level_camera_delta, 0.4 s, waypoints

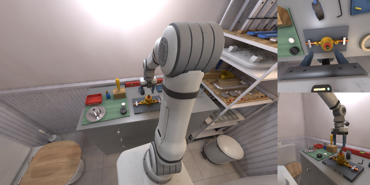R 64 498 510, 0 100 0, 99 0 16, 72. Base. Camera 664, 0 70 71, 100 0 0

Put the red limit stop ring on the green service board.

R516505504500500499500 B501500500
